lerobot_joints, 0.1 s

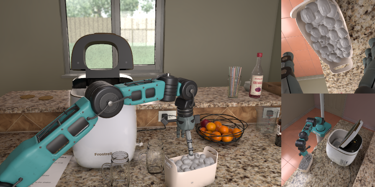R joints 66 48 49 0 77 -65, 276 -589 173, 4 -10 -99, 100 -2 5, 106, tips 0 -69 119, 19 71 118, 0 70 119, -19 69 119. Camera -582 -349 600, 97 -7 -25, -7 -100 0
{"j1.pos": 66.5, "j2.pos": 48.0, "j3.pos": 49.0, "j4.pos": 0.2, "j5.pos": 76.7, "j6.pos": -65.5, "grip.pos": 100, "thumb_x.pos": 0.0, "thumb_y.pos": -69.3, "thumb_z.pos": 118.7, "index_x.pos": 19.3, "index_y.pos": 70.6, "index_z.pos": 118.1, "middle_x.pos": 0.0, "middle_y.pos": 69.7, "middle_z.pos": 119.2, "ring_x.pos": -19.3, "ring_y.pos": 69.3, "ring_z.pos": 119.2}

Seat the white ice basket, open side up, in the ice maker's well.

{"j1.pos": 66.3, "j2.pos": 50.4, "j3.pos": 44.2, "j4.pos": 1.8, "j5.pos": 78.4, "j6.pos": -76.5, "grip.pos": 100, "thumb_x.pos": 0.0, "thumb_y.pos": -74.8, "thumb_z.pos": 115.2, "index_x.pos": 19.3, "index_y.pos": 73.7, "index_z.pos": 116.8, "middle_x.pos": 0.0, "middle_y.pos": 73.7, "middle_z.pos": 116.3, "ring_x.pos": -19.3, "ring_y.pos": 73.5, "ring_z.pos": 116.3}
